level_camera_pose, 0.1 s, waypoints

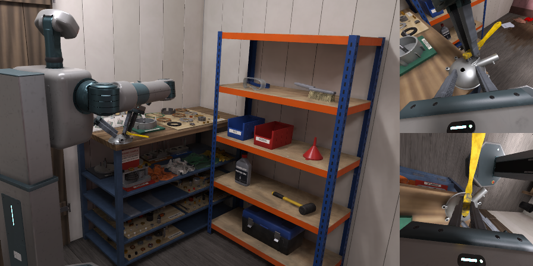R -394 545 1853, -27 93 -23, -60 -35 -72, 21. L -465 564 1867, 76 65 11, 15 -1 -99, 58. Base. Camera 1470, 1 28 96, 100 -4 0
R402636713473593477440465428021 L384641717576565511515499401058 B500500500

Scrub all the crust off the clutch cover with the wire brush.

R410638706473593477440465428000 L384644717574567511515499401058 B500500501
